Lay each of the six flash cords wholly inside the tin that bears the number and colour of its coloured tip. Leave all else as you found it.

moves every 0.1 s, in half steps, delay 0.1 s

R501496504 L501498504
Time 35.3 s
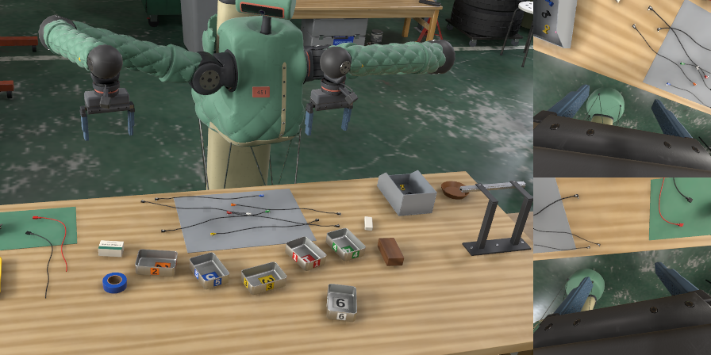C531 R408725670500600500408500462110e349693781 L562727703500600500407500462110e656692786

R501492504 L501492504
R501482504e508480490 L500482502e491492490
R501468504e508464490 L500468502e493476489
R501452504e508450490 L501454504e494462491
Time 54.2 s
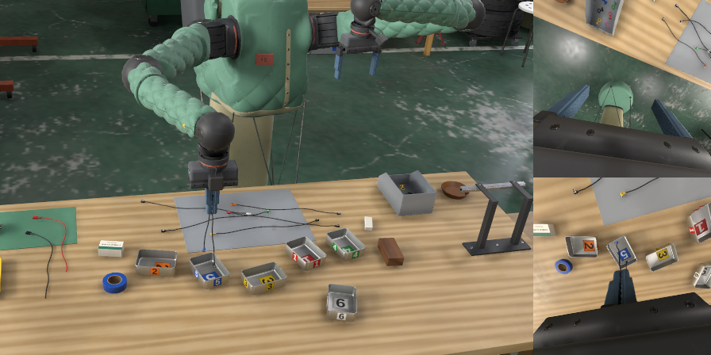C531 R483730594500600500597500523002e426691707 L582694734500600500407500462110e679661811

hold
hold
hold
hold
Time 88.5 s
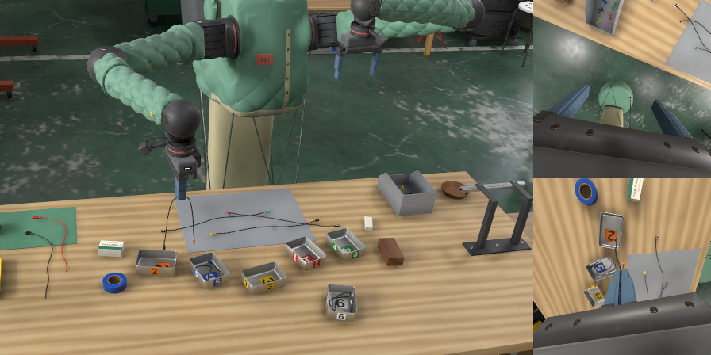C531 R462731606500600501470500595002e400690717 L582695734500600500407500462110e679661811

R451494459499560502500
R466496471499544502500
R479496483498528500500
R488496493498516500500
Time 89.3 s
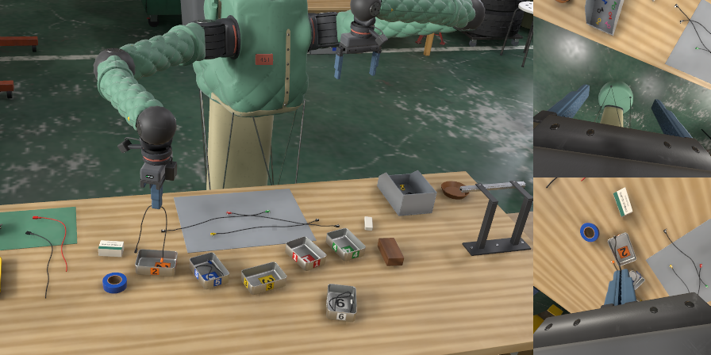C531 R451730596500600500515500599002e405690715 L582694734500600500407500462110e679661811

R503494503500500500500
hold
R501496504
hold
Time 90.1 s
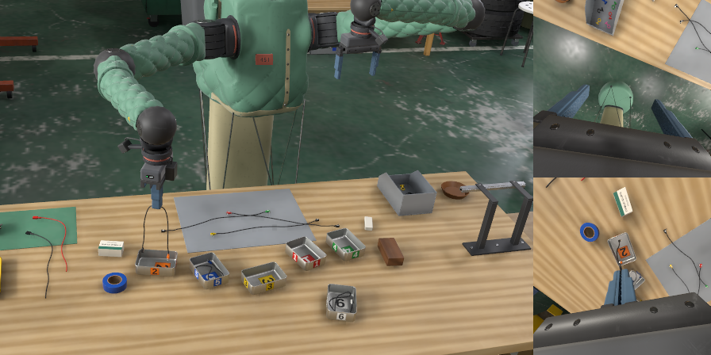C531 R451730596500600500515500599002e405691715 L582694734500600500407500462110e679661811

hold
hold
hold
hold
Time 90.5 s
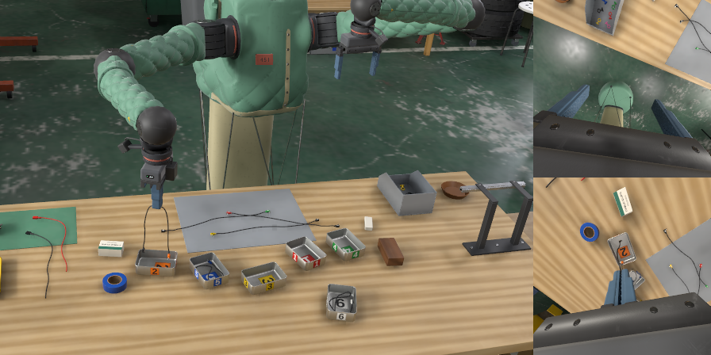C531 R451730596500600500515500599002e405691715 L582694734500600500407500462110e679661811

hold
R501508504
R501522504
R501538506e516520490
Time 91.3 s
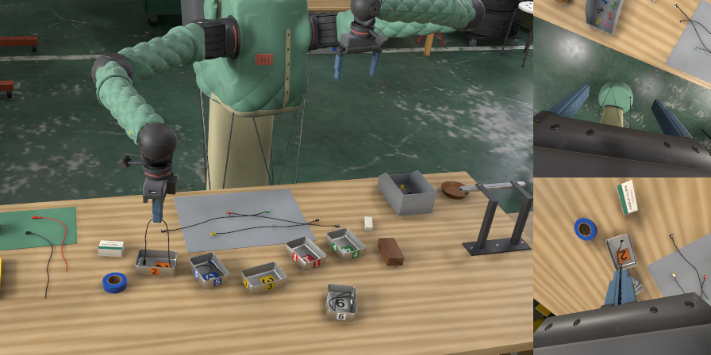C531 R451742597500600500493500600002e403695715 L582694734500600500407500462110e679661811

R501500504500398500500e524512488
R501496504500390500500
R501498504500388500500e524510488
R501498504500388500500
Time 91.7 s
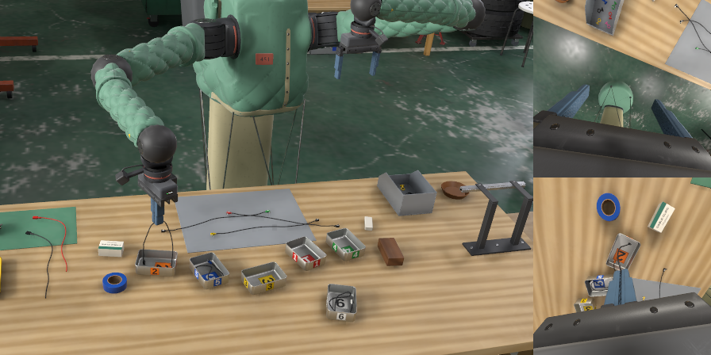C531 R451743597500600500432500573002e403696715 L582694734500600500407500462110e679661811

R503496503500390500500e526506487
R501498504500388500500
R500498502500390500500e526508487
R500504502500388500500
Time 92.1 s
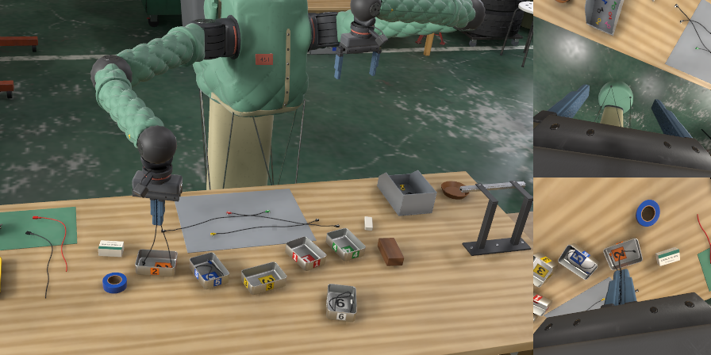C531 R451743597500600500400500501002e403696715 L582695734500600500407500462110e679661811

R503512503500386500500e524514488
R501530504500388500500e522518488
R501544504500386500500e522522488
R501550504500388500500
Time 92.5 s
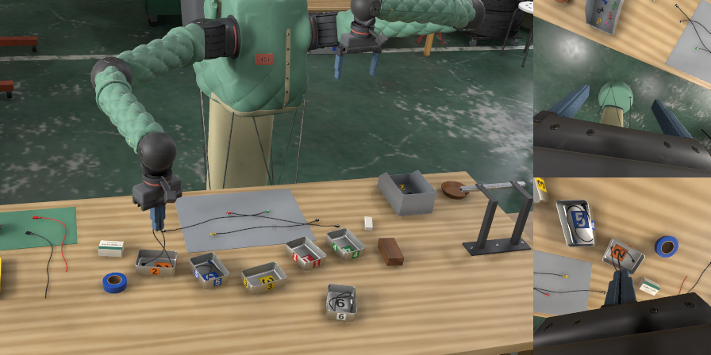C531 R451748597500600500432500427002e403698715 L582695734500600500407500462110e679661811

R501550504500388500500
R500546502500388500500e524528488
R501540504498388500500e521522486
R501532504498388500500e520522489
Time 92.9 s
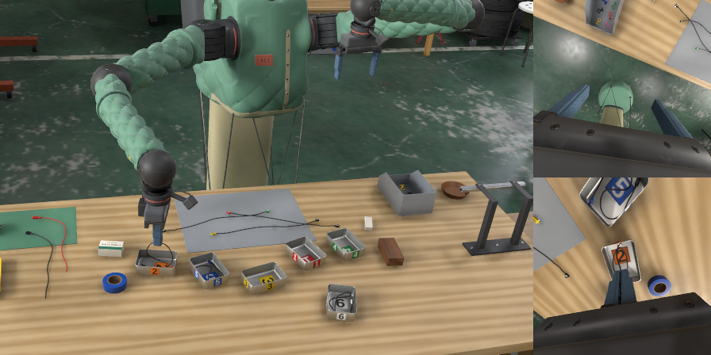C531 R451760597500600501507501400002e402703715 L582695734500600500407500462110e679662811

R501532504500386500500e524524488
R501532504500388500500e525526485
R500532502500388500500e524528488
R500530502500386500500e524526488
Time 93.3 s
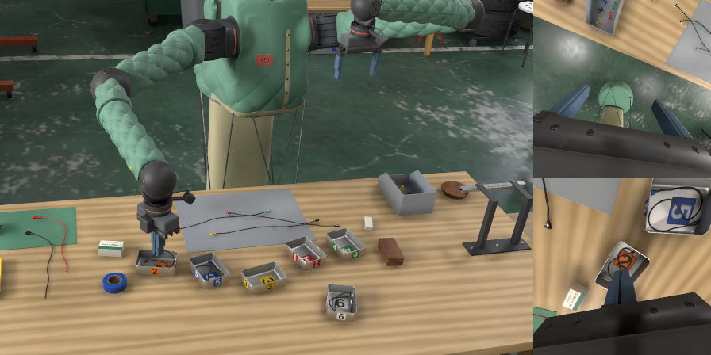C531 R451767597500600500578500437002e402706715 L582694734500600500407500462110e679662811

R501532504500390500500e524522488
R501530504500408500500e524522490
R500520502500440498500
R500510502500502498500
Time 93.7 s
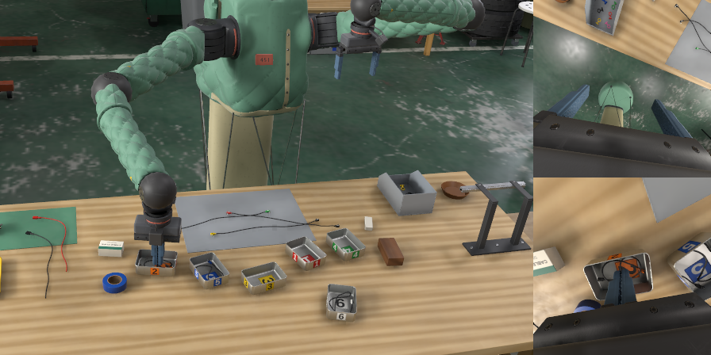C531 R451775597500600500600500504002e402709715 L582695734500600500407500462110e679661811

R501504504500560500500
R501498504499594502500e524504488
R501496504498608500500
R500492502500610500500
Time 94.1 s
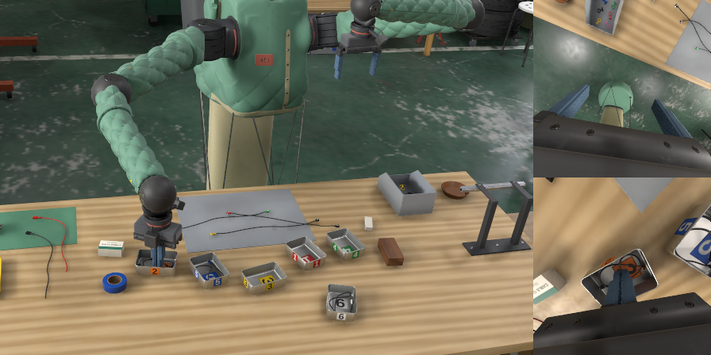C531 R451776597500600500592500461002e402710715 L582695734500600500407500462110e679662811

R500494502500610500500e526504487
R503496503500602500500
R501494504500590500500
R501496504500556500500
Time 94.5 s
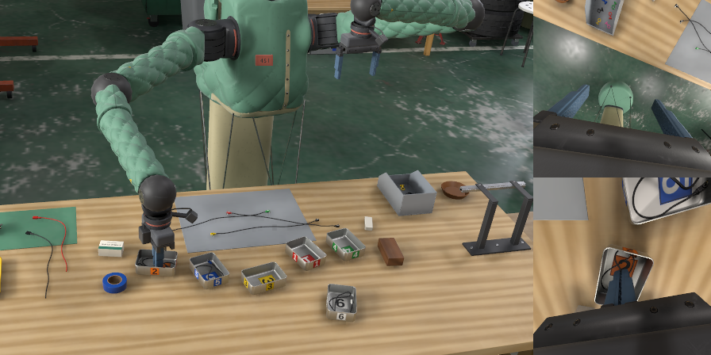C531 R451776597500600500532500405002e402710715 L582695734500600500407500462110e679662811

R500496502500524500512
hold
hold
hold
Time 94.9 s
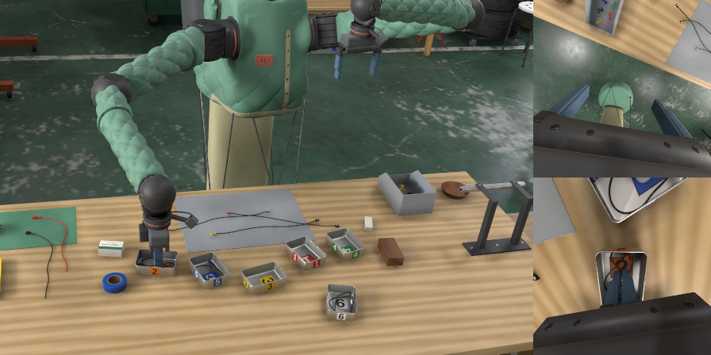C531 R451776596500600500522500402014e402710715 L582695734500600500407500462110e679662811

R501492504
R501478504
R501458506
R514434513e518476491
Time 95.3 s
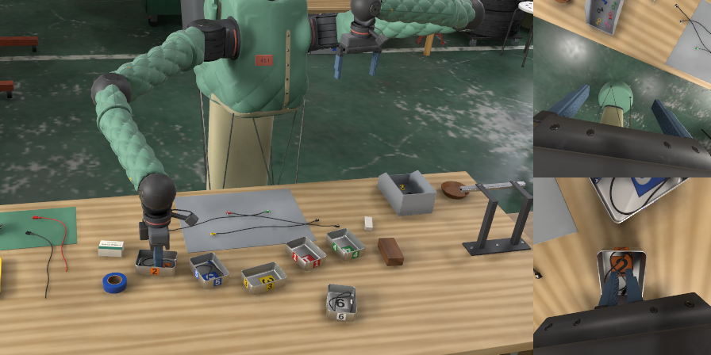C531 R451774597500600500522500402014e402710715 L582695734500600500407500462110e679662811

R527422526
R548432542
R554458550
R537480534
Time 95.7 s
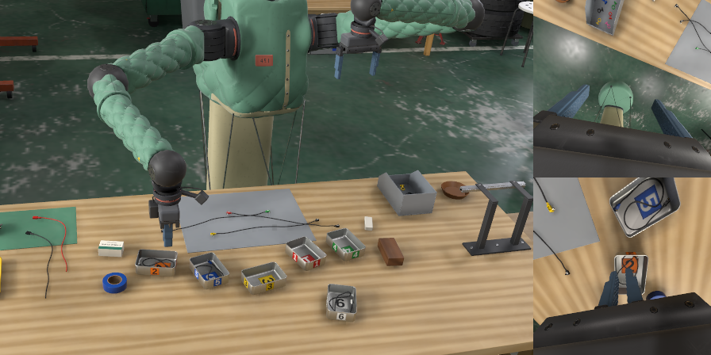C531 R459760604500600500522500402014e399704717 L582694734500600500407500462110e679662811

R514492513
hold
hold
R516496513
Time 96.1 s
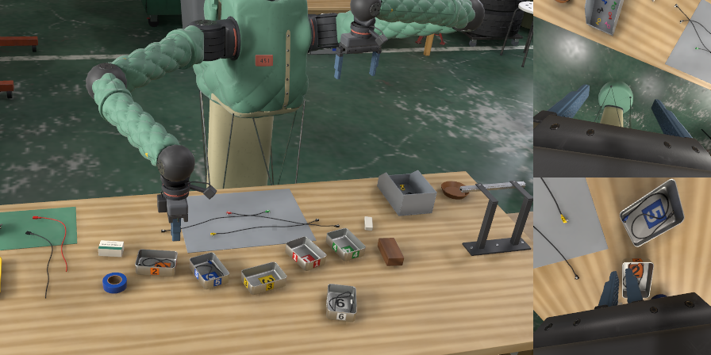C531 R461760605500600500522500402014e398703717 L582695733500600500407500462110e679662811

R533496527
R561500545500502500500
R580502558500504500500e516508492
R594504569500504500500e523502486
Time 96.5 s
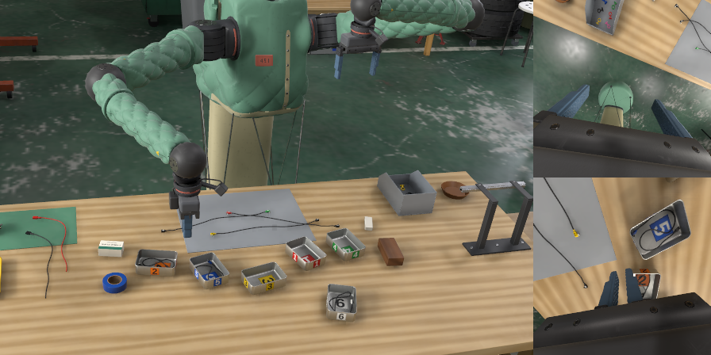C531 R470760611500600500521500402014e398704717 L582694734500600500407500462110e679662811

R599504574e524500488
R598504572500504500500
R599506574
R603506575500504500500
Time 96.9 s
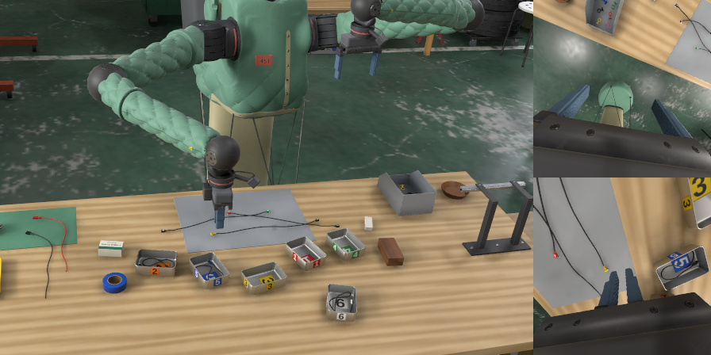C531 R493762628500600500518500402014e401704716 L582694734500600500407500462110e679662811

R598506572e544502479
R596504571502502500500
R594502569502502500500
R571504554
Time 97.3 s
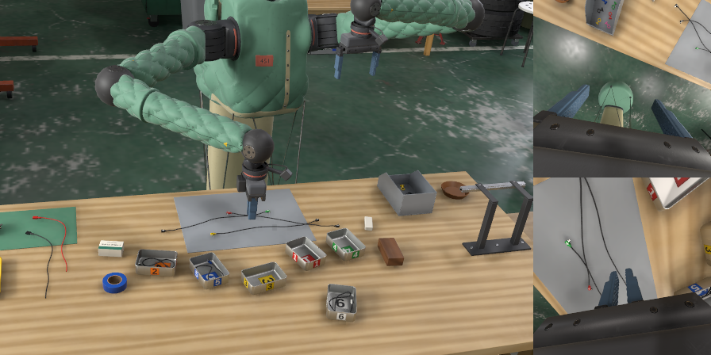C531 R511764641500600500516500401014e406703713 L582694734500600500407500462110e679662811

R553500538500502500500
R524498521
hold
R501496504
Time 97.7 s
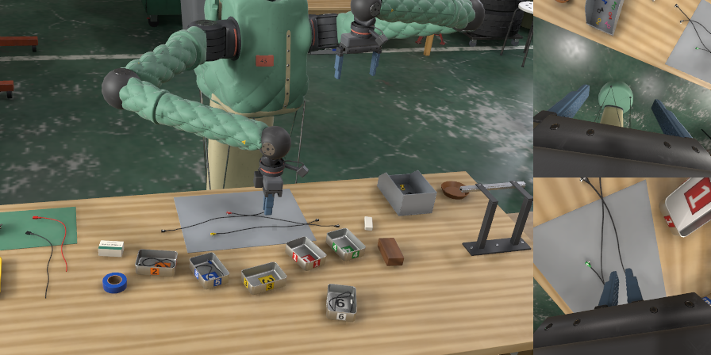C531 R520764648500600500515500401014e410705711 L582695734500600500407500462110e679662811

hold
hold
hold
R502524500e513512495
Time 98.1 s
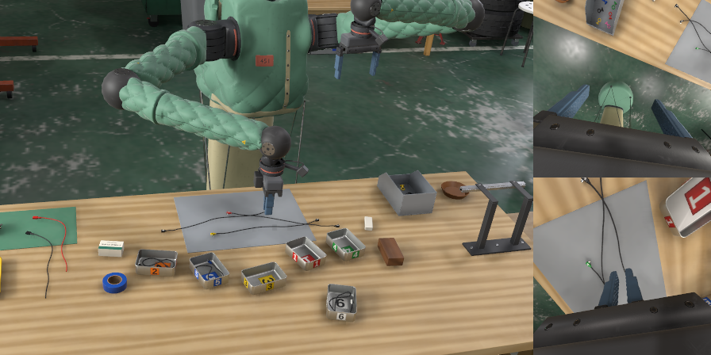C531 R520764648500600500515500401014e411705711 L582695734500600500407500462110e679662811

R502548500500498500500e518522491
R500556500e518530491
R500546502e515524494
R500534502
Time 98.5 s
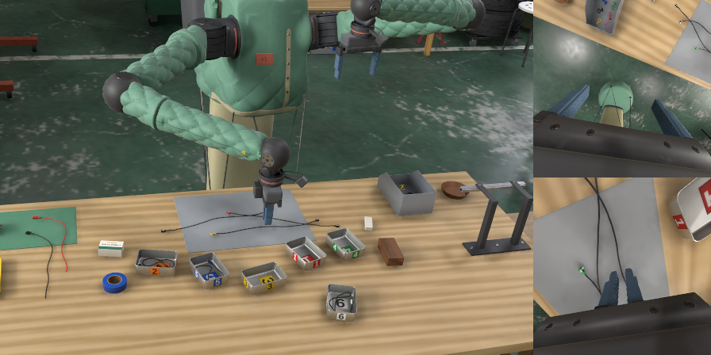C531 R521774647500600500516500401014e411707711 L582694734500600500407500462110e679661811

R502514501
hold
hold
hold
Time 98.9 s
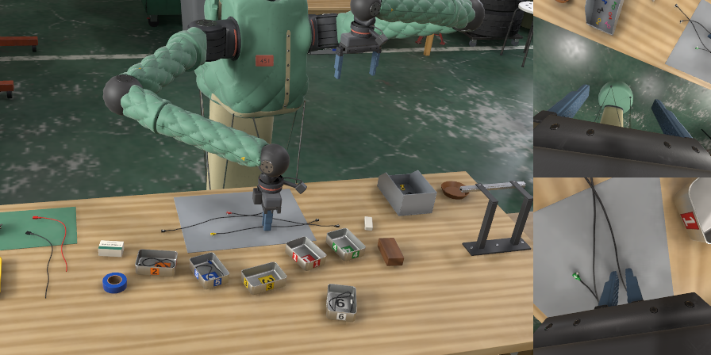C531 R521777647500600500516500401014e411709711 L582694734500600500407500462110e679662811

R501498504500500500497
hold
hold
R500498502500500500497
hold
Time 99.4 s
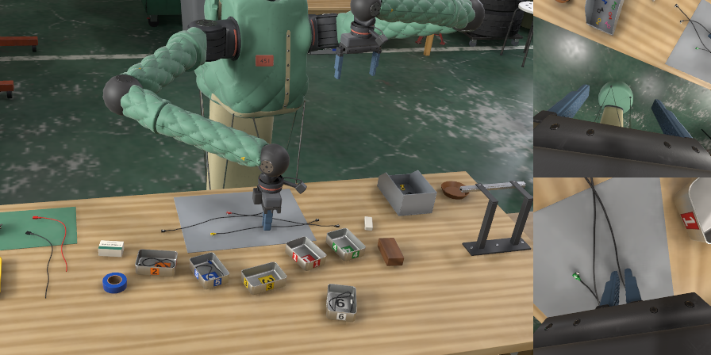C531 R521777647500600500516500401011e411709711 L582695734500600500407500462110e679662811

R500498502500500500497
hold
hold
R501486504
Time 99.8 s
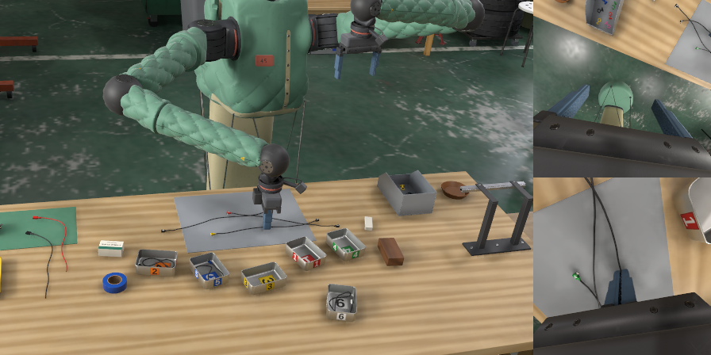C531 R521777647500600500516500401002e411709711 L582695734500600500407500462110e679662811

R501464504
R500432502
R500404502e510468498
R501390504e514458497
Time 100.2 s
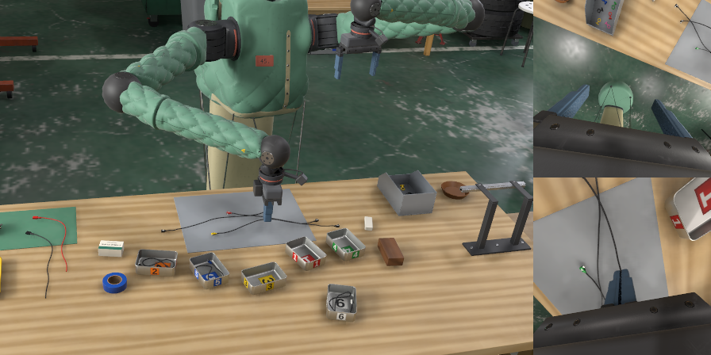C531 R521768647500600500516500401002e411707711 L582695734500600500407500462110e679662811

R501386504e517460496
R501410504e517472496
R502438501
R500462502
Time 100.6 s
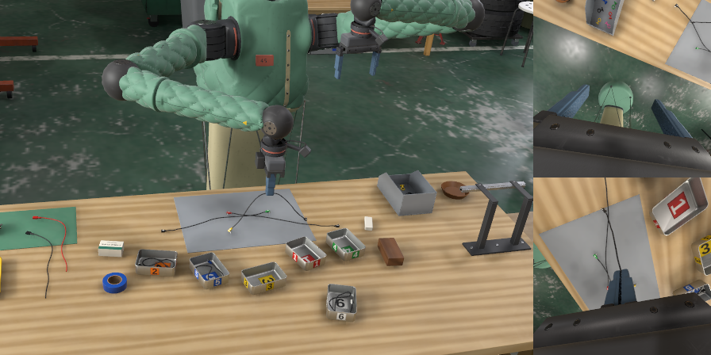C531 R521748647500600500516500401002e411698711 L582694734500600500407500462110e679662811

R500472502
R500474500
R501474498500498500500
R501470489500496500500
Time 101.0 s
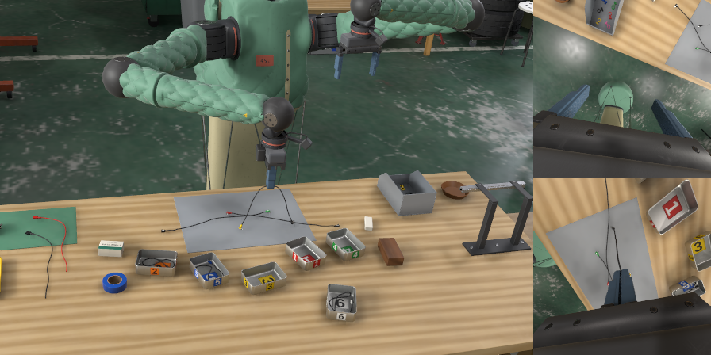C531 R520742647500600500516500401002e411695712 L582695734500600500407500462110e679662811

R500462473500494500500
R499456455500490500500
R500452440500486500500e553484483
R500458424498484500500e563486480
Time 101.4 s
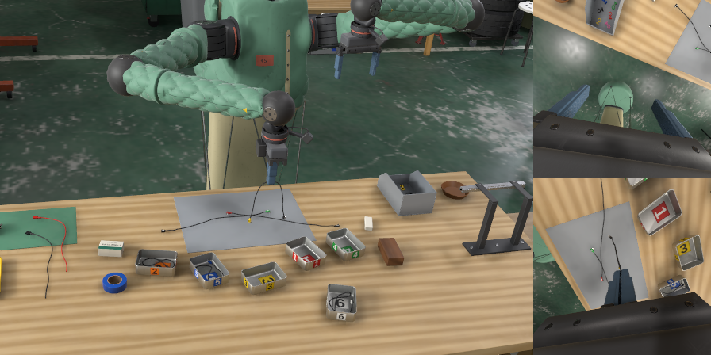C531 R520735639500600501522501402002e415693710 L582694734500600500407500462110e679662811

R498472408498480500500e575492477
R498490400498478500500e586500474
R497494389498476500500e602506472
R497496389498476500500e613510474
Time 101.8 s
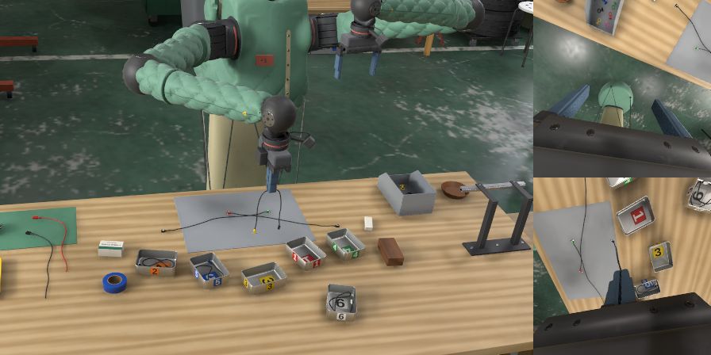C531 R520730615500600501538501408002e431690706 L582695734500600500407500462110e679662811

R499498397498476500500e622510478
R500498407498478500500e631508482
R499498422498482500500e633508489
R498496441496486501500
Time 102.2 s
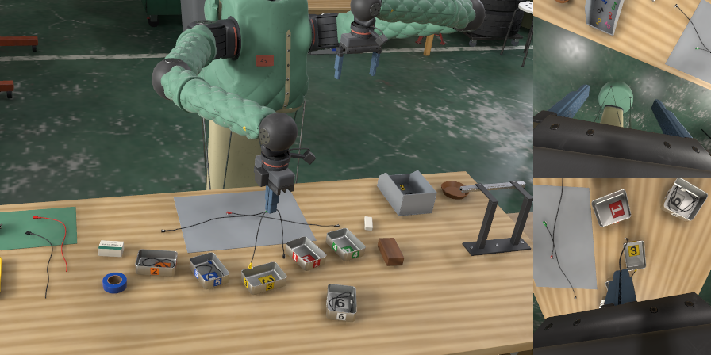C531 R519730595500600502552501415002e453690703 L582695734500600500407500462110e679662811

R498496457496490501500
R498496474498494500500
R498498490
hold
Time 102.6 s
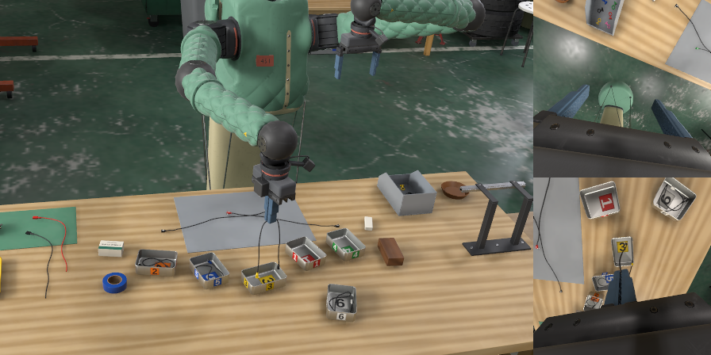C531 R519730587500600501557501418002e464690702 L582695734500600500407500462110e679662811

hold
R501498506498500500500
R501498506
hold
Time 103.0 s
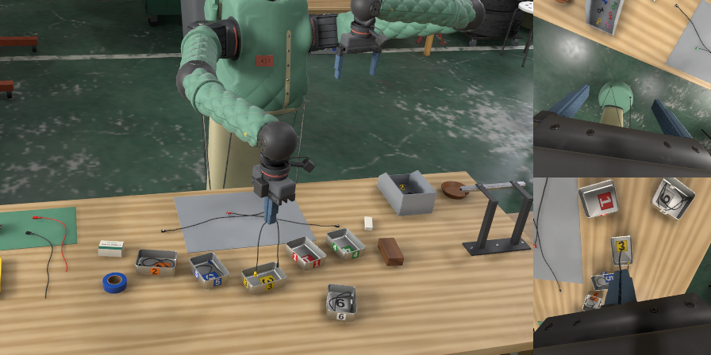C531 R519730587500600500557500418002e464690702 L582694734500600500407500462110e679662811

hold
hold
hold
hold
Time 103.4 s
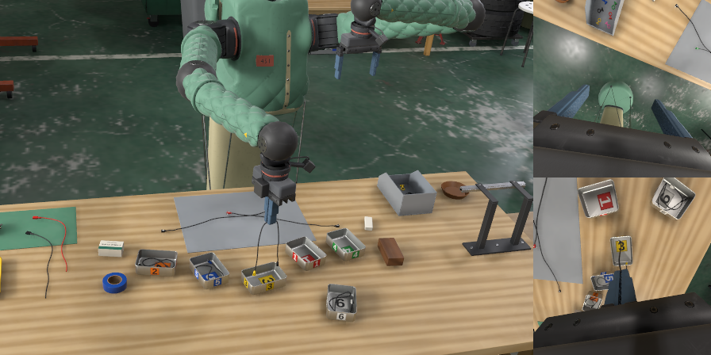C531 R519730587500600500557500418002e464690702 L582695734500600500407500462110e679662811

hold
hold
hold
hold
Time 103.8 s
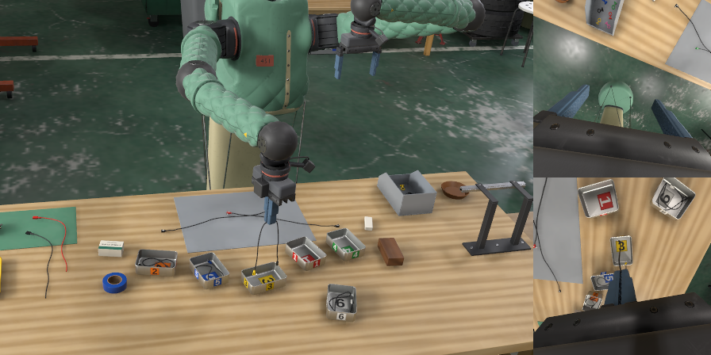C531 R519730587500600500557500418002e464690702 L582695734500600500407500462110e679662811

hold
hold
R500508506
R500524506
R499542504
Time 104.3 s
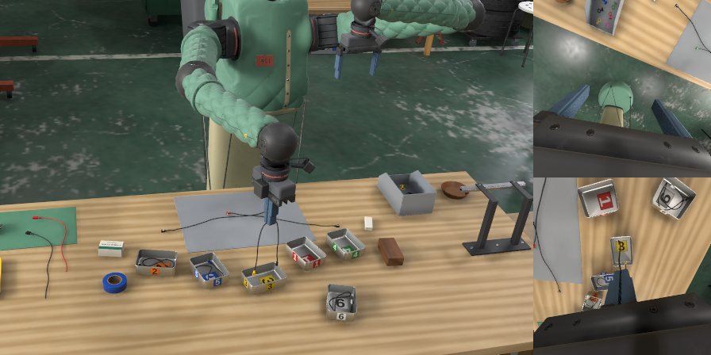C531 R519733587500600500557500418002e463692702 L582694734500600500407500462110e679662811

R499548502500504500500
R497540503500530500500
R497526505500558500500
R500512506500584500500e544512501
